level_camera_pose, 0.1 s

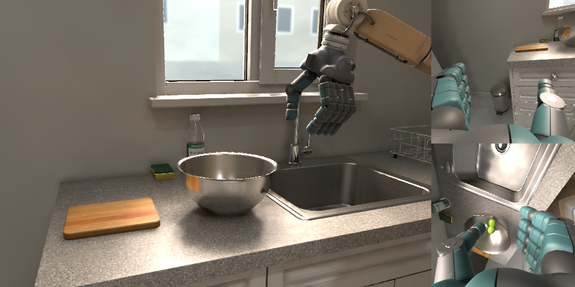R 239 121 873, -24 97 11, 59 23 -78, 76, tips 0 -54 181, 43 47 184, 14 47 184, -14 47 184, -43 47 184. L -203 349 299, -51 7 86, 86 11 51, 156, tips 0 97 180, 43 -93 183, 14 -93 183, -14 -93 183, -43 -93 183. Camera 364, 0 21 98, 100 0 0
R560530468476597511559523422076t500500500i500500500m500500500r500500500l500500500 L449587325449507586586511551156t500500500i500500500m500500500r500500500l500500500

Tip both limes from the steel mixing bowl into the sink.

R555533468472595510570527434070t500504500i500499500m500499500r500499500l500499500 L449587325449507586586511550156
